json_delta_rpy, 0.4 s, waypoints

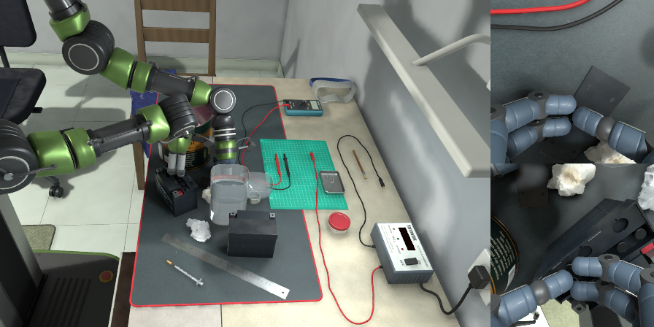R 432 101 87, -7 -2 -100, -3 -100 2, 0, tips 0 -8 129, 12 8 132, -12 5 130. L 553 150 5, 0 0 -100, 26 -97 0, 0, tips 0 9 129, 12 -6 129, -12 -8 131. Base. Camera 555 -709 862, 5 74 -67, 100 0 7

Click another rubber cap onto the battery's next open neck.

{"right": {"position": {"x": -1.1, "y": -0.3, "z": 1.5}, "rotation": {"roll": -0.6, "pitch": -0.4, "yaw": 0.0}, "grip": 0.01, "thumb": {"thumb_x": 0.0, "thumb_y": 3.5, "thumb_z": -1.7}, "index": {"index_x": 0.0, "index_y": -5.0, "index_z": -2.1}, "middle": {"middle_x": 0.0, "middle_y": -0.8, "middle_z": 0.0}}, "left": {"position": {"x": 0.4, "y": -0.2, "z": 6.1}, "rotation": {"roll": 0.3, "pitch": 0.3, "yaw": 0.0}, "thumb": {"thumb_x": 0.0, "thumb_y": -2.4, "thumb_z": -1.5}, "index": {"index_x": 0.0, "index_y": 0.7, "index_z": -0.3}, "middle": {"middle_x": 0.0, "middle_y": 3.9, "middle_z": -2.2}}, "base": {"forward": 0.5, "left": 0.0, "turn_left": -0.1}}
